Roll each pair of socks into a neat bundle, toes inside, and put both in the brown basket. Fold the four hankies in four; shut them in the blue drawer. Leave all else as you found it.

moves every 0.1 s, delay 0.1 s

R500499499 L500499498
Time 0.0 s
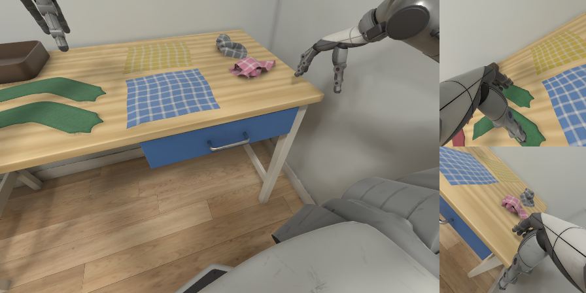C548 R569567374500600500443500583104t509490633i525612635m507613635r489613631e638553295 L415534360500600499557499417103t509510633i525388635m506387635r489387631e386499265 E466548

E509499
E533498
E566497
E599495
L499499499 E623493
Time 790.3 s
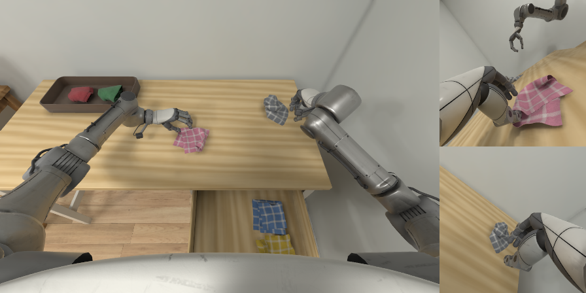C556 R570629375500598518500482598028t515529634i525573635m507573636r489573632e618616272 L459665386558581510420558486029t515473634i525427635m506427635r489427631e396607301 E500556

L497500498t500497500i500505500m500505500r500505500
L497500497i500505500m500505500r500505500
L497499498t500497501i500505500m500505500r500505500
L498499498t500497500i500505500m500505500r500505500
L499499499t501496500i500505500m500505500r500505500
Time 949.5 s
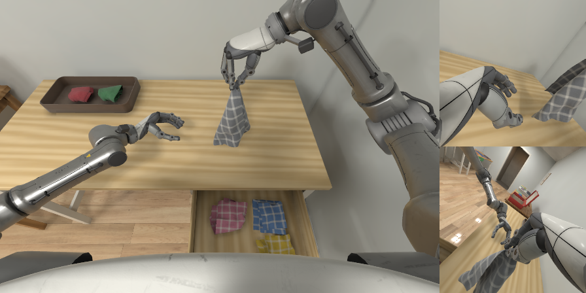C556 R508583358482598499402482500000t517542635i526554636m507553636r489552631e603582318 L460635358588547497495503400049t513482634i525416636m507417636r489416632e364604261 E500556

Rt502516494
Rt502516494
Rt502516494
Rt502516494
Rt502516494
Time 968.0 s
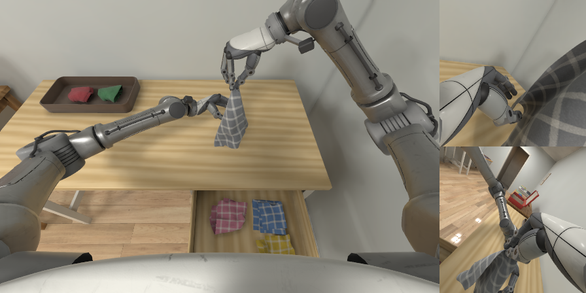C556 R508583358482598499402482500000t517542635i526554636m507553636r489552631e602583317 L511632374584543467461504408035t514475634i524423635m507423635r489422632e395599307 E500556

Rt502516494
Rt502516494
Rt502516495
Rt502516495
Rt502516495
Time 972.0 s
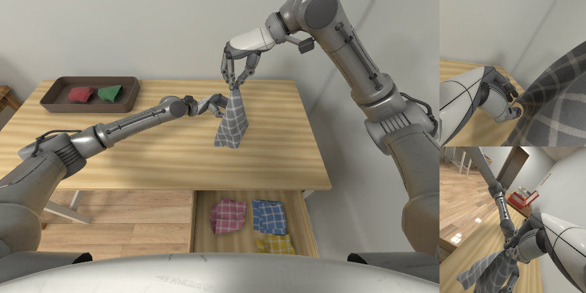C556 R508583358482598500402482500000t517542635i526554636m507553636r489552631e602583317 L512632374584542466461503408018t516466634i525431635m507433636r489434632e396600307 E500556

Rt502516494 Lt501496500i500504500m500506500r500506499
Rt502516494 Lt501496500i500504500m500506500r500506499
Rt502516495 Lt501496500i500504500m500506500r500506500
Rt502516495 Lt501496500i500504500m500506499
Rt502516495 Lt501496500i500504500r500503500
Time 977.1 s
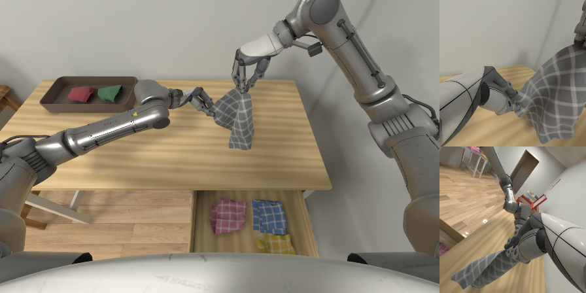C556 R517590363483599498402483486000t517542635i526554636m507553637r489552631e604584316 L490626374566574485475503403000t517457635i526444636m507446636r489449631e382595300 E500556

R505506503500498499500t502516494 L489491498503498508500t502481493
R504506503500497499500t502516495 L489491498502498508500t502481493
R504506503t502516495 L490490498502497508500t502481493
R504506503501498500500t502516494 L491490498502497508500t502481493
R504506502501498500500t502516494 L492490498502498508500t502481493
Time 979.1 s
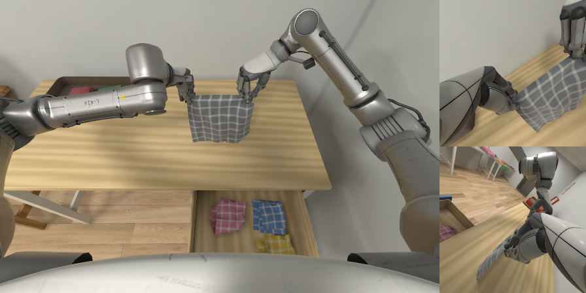C556 R522607370487599497404487474000t517542635i526554636m507554637r489552632e601588315 L473608371511599504489505401000t517456635i526444636m507446636r489449631e382573312 E500556

Rt502516494 Lt502482493
Rt502516494 Lt502482493
Rt502516494 Lt502482493
Rt502516494 Lt502481493
Rt502516494 Lt502481493
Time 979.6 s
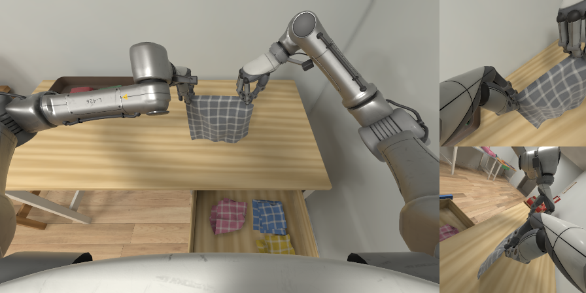C556 R522608371488599497404488474000t517542635i526554636m507554637r489552632e601588316 L472608370508600505490505401000t517456635i526444636m507447636r489449631e382572312 E500556

Rt502516494 Lt502481493
Rt502516494 Lt502482493
Rt502516494 Lt502482493
Rt502516494 Lt502481493
Rt502516494 Lt502481493
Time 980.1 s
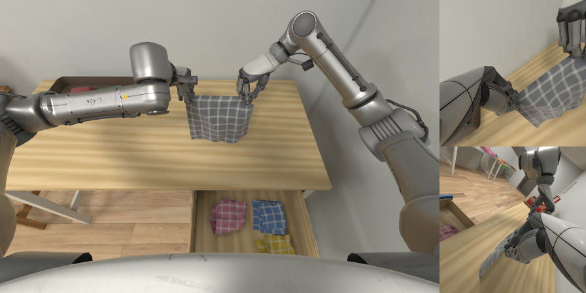C556 R522608371488599497404488474000t517542635i526554636m507554637r489552632e601588316 L472608370507600505490505401000t517456635i526444636m507447636r489449631e382572312 E500556

Rt502516494 Lt502481493
Rt502516494 Lt502481493
Rt502516494 Lt502481493
Rt502516494 Lt502481493
R501499498t502516494 L500499498t502481493
R501499495t502516494 L500500495499500501500t502481493
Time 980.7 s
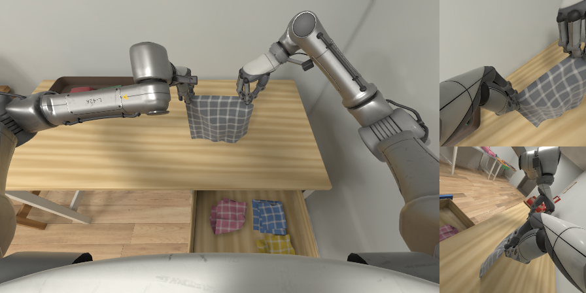C556 R522608371488599497404488474000t517542635i526554636m507554637r489552632e601588315 L472608370507600505490505401000t517456635i526444636m507447636r489449631e382572312 E500556

R501499491t502516494 L501500491t502481493
R501500487501500499500t502516494 L502501487499500502500t502481493
R500501483t502516494 L502502484498500503500t502481493
R500501482t502516494 L502502483498500503500t502481493
R500501482500501499500t502516494 L502502483498500503500t502481493
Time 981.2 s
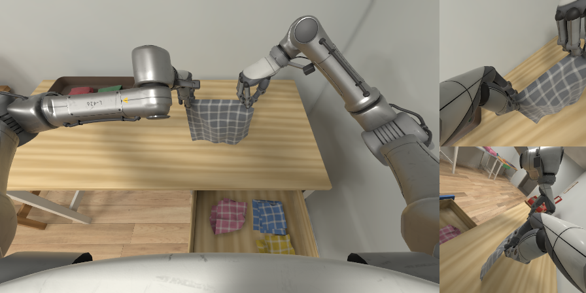C556 R522609365489599498404489473000t517542635i526554636m507554637r489552632e604590312 L473609365504600502490503401000t517456635i526444636m507447636r489449631e383573313 E500556

R500502483t502516494 L501502483498500503500t502481493
R500503483t502516494 L501502483498500502500t502481493
R500503483t502516494 L500503483t502481493
R500503483499500500500t502516494 L500503483499500501500t502481493e499501499
R500503483t502516494 L500504483t502481493e498501499
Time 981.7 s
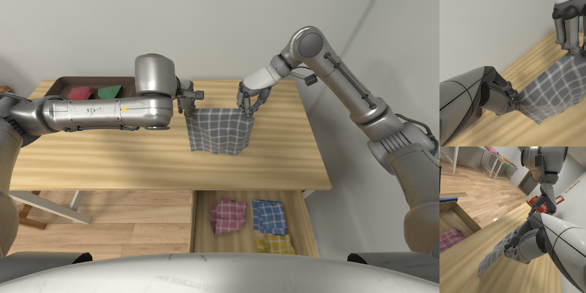C556 R522611356490599498404490474000t517542635i526554636m507554637r489552632e608593308 L473611356500600499490499401000t517456635i526444636m507447636r489449631e384574313 E500556

R500504484t502516494 L500504485499500500500t502481493
R500507489499500500500t502516494 L500507489t502481493
R500510495t502516494 L500510495498500500500t502481493
R500512502499499499500t502516494 L500512502t502481493
R500511509t502516494 L499511509498500501500t502481493
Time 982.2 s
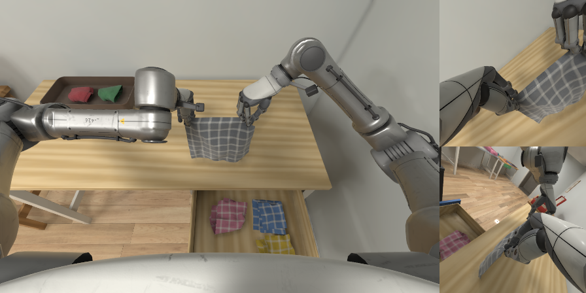C556 R522615351490599496404490474000t517542635i526554636m507554637r489552631e609596306 L474615351500600497490497401000t517456635i526444636m507447636r489449631e383577312 E500556

R500509513499500500500t502516494 L499509512t502481493
R500507513t502516494 L500507514t502481493
R500505513t502516494 L500505514t502481493
R500504514500500499500t502516494 L500504514499500500500t502481493
R500504514t502516494 L500504514t502481493
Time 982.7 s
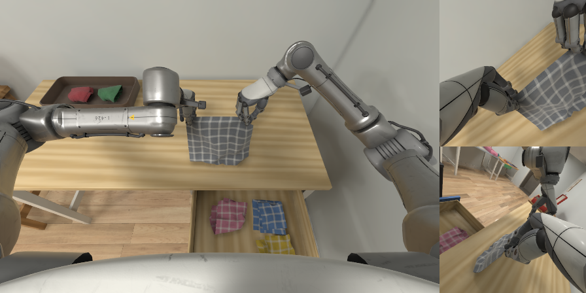C556 R522619358491599495404489474000t517542635i526554636m507554637r489552631e605595308 L473619358499600495490495401000t517456635i526444636m507447636r489449631e385577313 E500556

R500505514500500500500t502516494 L500505514t502481493
R500506514500500500500t502516494 L500506514500500500500t502481493
R500506514t502516494 L500506514t502481493
R500506513500500500500t502516494 L500506513t502481493
R500507513t502516494 L500507512499500499500t502481493e503498503
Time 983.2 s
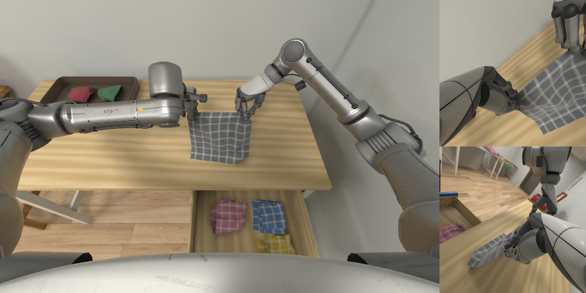C556 R522623367491599494404490474000t517542635i526554636m507554637r489552631e600594312 L473623367499600494490494401000t517456635i526444636m507447636r489449631e387578314 E500556

R500507513500500499500t502516494 L500508513t502481493e504499503
R501507513t502516494 L500507513t502481493
R501508512t502516494 L500508512t502482493
R500509511t502516494 L499509512t502482493
R500509511t502516494 L499509511t502481493
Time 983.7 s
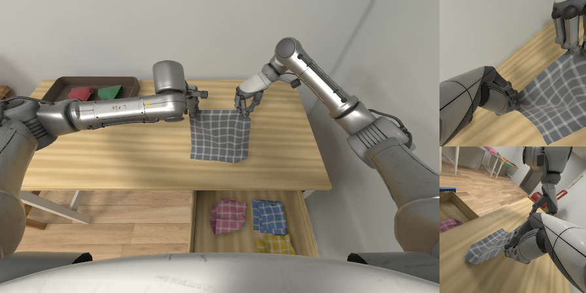C556 R522628374492599493404490474000t517542635i526554636m507554637r489552631e595593315 L474628374499600492490492401000t517456635i526444636m507447636r489449631e389579315 E500556

R500510511t502516494 L500510510t502481493
R500511510t502516494 L500511510t502481493
R500511510t502516494 L500511510t502481493
R500511509t502516494 L500511509t502481493
R500511508t502516494 L500512508501500500500t502481493
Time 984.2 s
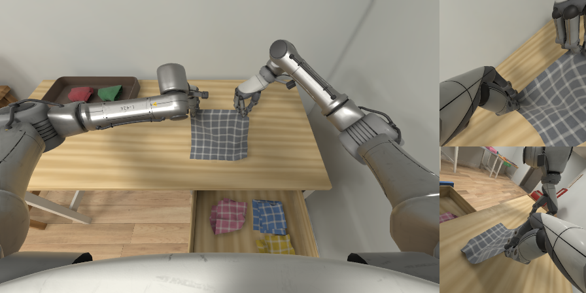C556 R522634381492599493404490474000t517542635i526554636m507554637r489552631e590593318 L474634380500600492490492401000t517456635i526444636m507447636r489449631e392582315 E500556

R501512508501501500500t502516494 L500512508502500500500t502481493
R501513507t502516495 L500513507502500500500t502481493
R500513506502500501500t502516494 L499513506502500500500t502481493
R500513505t502516494 L500513505t502481493
R500510503t502516494 L500511504502500500500t502481493
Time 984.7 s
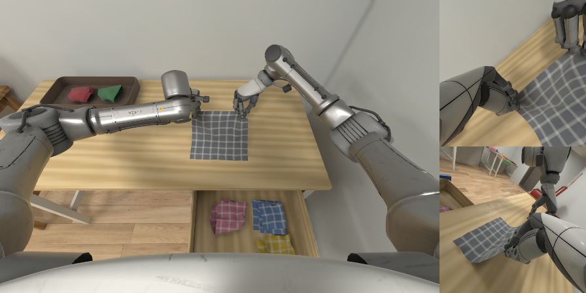C556 R522642385490599494404489474000t517542635i526554636m507554637r489552631e585594319 L473642385499600495490495401000t517456635i526444636m507447636r489449631e395586315 E500556

R500507502t502516494 L500507502t502481493
Rt502516494 L499503500t502481493
Rt502516494 Lt502481493
Rt502516494 Lt502481493
Rt502516494 Lt502481493
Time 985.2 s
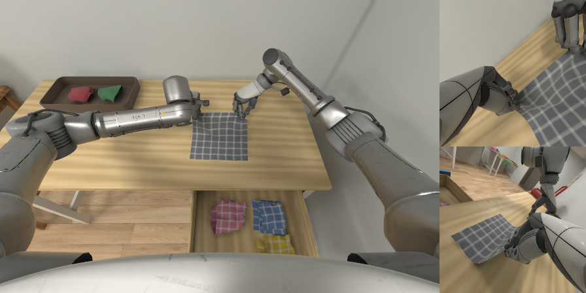C556 R522645386491599495404490474000t517542635i526554636m507554637r489552631e584594319 L473645386499600496490496401000t517456635i526444636m507447636r489449631e395588314 E500556

Rt502516494 Lt502481493
R501499498501500500500t502516494 Lt502481493
R501500497502500500500t502516494 L500500497502501500500t502481493
R501502495503501501500t502516494 L500501494504501499500t502481493e497503497
R501503492504501501500t502516494 L499502492506501499500t502481493e494506493
R501503489505501501500t502516494 L499503490508501499500t502481493e493510490
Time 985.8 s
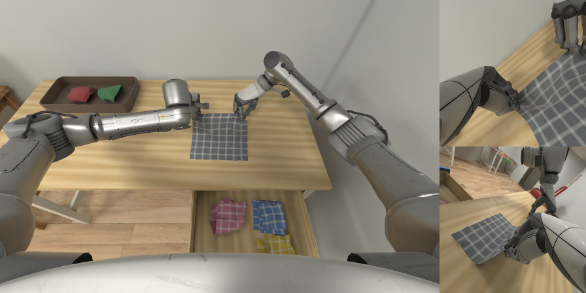C556 R522646385490599499404490474000t517542635i526554636m507554637r489552631e587597316 L473645385500600502489502401000t517456635i526444636m507447636r489449631e393589312 E500556

R501504488506501501500t502516494 L499504488509501499500t502481493
R501505487505500502500t502516494 L499505487508501499500t502481493
R501504486505499502500t502516494 L499505487507502499500t502481493
R501504486505499501500t502516494 L499504486507502499500t502481493
R501504486504500501500t502516494 L500503486506502499500t502481493
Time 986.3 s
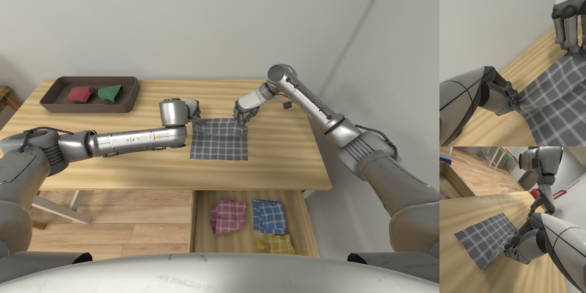C556 R522648379487599509404490473000t517542635i526554636m507554637r489552632e594603308 L473648379502599516486516402000t517457635i526444636m506447636r489449631e389596305 E500556

R501504485504500502500t502516494 L500504486506502499500t502481493
R501504485504499501500t502516494 L499505485506502499500t502481493
R501505486503499501500t502516494 L499504485506501499500t502481493
R500505486504499501500t502516494 L499505486506501499500t502481493e495509488
R500506486504499501500t502516494 L500506487506502499500t502481493e495508488
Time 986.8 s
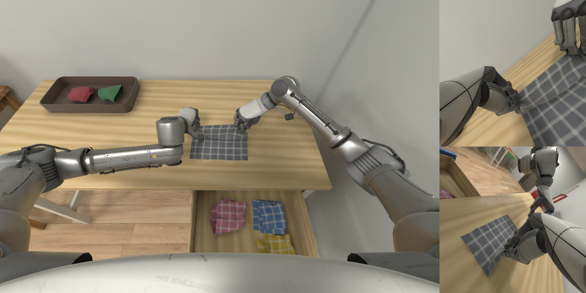C556 R522651372485598516405490471000t517542635i526554636m507554637r489552632e600609301 L473650372505596527484528405000t517457635i526444636m506447636r489449631e386602298 E500556

R501507487504499502500t502516494 L500507487506502499500t502481494e496510486
R501507488504499502500t502516494 L500508487506502499500t502481494e497511486
R501508488503500501500t502516494 L500508488505502499500t502481493
R501509488503500501500t502516494 L499508489505502498500t502482493
R500509488504499501500t502516494 L499509489506502498500t502482493
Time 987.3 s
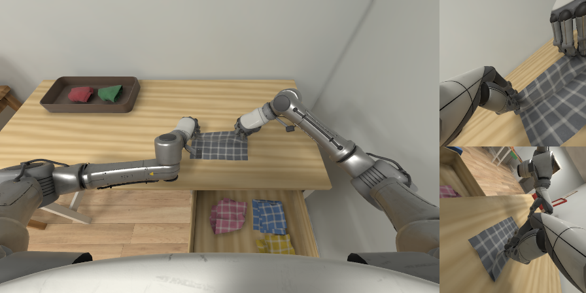C556 R523655366482596523405490469000t517542635i526554636m507554637r489552631e603613294 L473655367508593537481538409000t517456635i526444636m507447636r489449631e383607290 E500556

R500509488504499501500t502516494 L499510489506502499500t502482493
R500509489504499501500t502516494 L499510489506501499500t502481493
R501510490504499502500t502516494 L500510490505501499500t502481493
R501510490503499502500t502516494 L500510491505502499500t502481493
R501510491503499501500t502516494 L500510491505502498500t502481493
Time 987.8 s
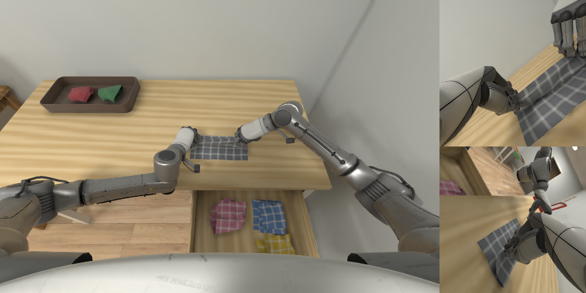C556 R523661361479593529406489467000t517542635i526554636m507554637r489552631e605617286 L473660362511588546479547414000t517456635i526444636m507447636r489449631e383613281 E500556

R500511491504499501500t502516495 L499511491505502498500t502481493
R500511491503499501500t502516495 L499510492505501499500t502481493e500506490
R500508493502499501500t502516494 L499509493504501499500t502481493
R501506496502500501500t502516494 L500506495503501499500t502481493
Rt502516494 L500503497t502481493
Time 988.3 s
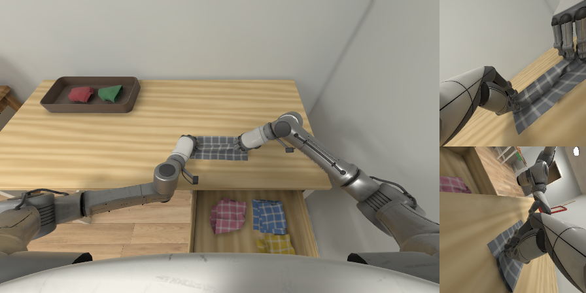C556 R523666358477591533407489465000t517542635i526554636m507554637r489552631e606620281 L473666359514584553478554419000t517456635i526444636m507447636r489449631e383617276 E500556

Rt502516494 Lt502481493
R500499499t502516494 Lt502481493
Rt502516494 Lt502481493
Rt502516494 Lt502481493
Rt502516494 Lt502481493
Rt502516494 Lt502481493
Rt502516494 L499498500t502481493
Rt502516494 Lt502481493
Rt502516494 Lt502481493
Rt502516494 Lt502481493
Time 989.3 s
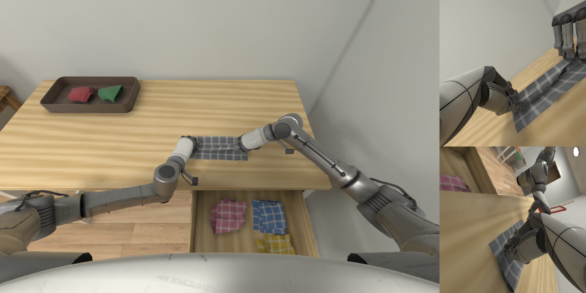C556 R523667358477591534407489465000t517542635i526554636m507554637r489552631e606620281 L473666359514584553478555419000t517456635i526444636m507447636r489449631e383617275 E500556

Rt502516494 Lt502481493
R500499499500498499500t502516494 Lt502481493
R500498499500496498500t502516494 Lt502481493
R500498500500494497500t502516494 Lt502481493
R500498500499491496500t502516494 Lt502481493
R500498499499490496500t502516494 Lt502481493
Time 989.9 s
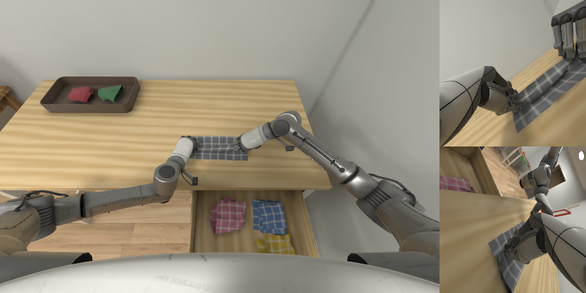C556 R523666358478592531410493456000t517542635i526554636m507554637r489552631e605618286 L473666359514584553478555419000t517456635i526444636m507447636r489449631e383617275 E500556

R500497500499490496500t502516494 Lt502481493
R501498500499490496500t502516494 Lt502481493
R500498499499489496500t502516494 Lt502481493
R499498499499489495500t502516495 Lt502481493
R499497500499490495500t502516495 Lt502481493
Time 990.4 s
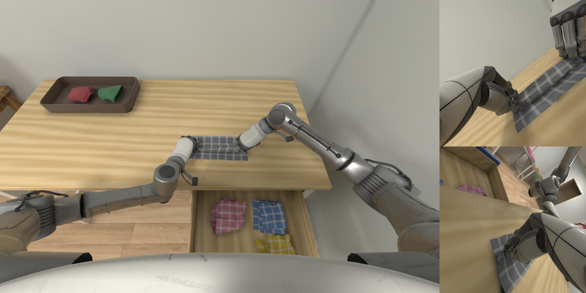C556 R523666358479595525421499439000t517542635i526554636m507554637r489552631e603613294 L473666359514584553478555419000t517456635i526444636m507447636r489449631e383617275 E500556

R500498500500490495500t502516495 Lt502481493
R500498499500490495500t502516494 Lt502481493
R499498499500490494500t502516494 Lt502481493
R499498499500491494500t502516494 Lt502481493
R499498499501491494500t502516494 Lt502481493
